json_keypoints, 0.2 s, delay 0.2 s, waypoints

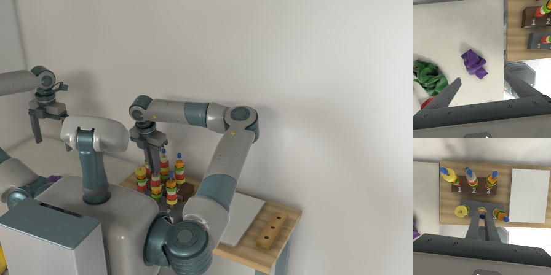R 518 113 180, 18 -3 -98, -17 -99 0, 15. L 446 495 229, 0 0 -100, 0 -100 0, 128. Base. Camera -693 -616 1090, 80 35 -49, 40 -91 1
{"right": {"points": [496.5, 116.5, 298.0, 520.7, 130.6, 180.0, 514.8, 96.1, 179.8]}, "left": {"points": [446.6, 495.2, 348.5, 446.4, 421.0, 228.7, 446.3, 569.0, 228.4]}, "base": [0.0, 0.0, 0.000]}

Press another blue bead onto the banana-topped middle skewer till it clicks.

{"right": {"points": [496.8, 116.2, 296.1, 521.6, 135.7, 178.1, 514.0, 90.3, 178.0]}, "left": {"points": [446.5, 495.2, 348.9, 446.4, 421.1, 229.0, 446.3, 569.1, 228.8]}, "base": [0.5, 0.0, 0.000]}
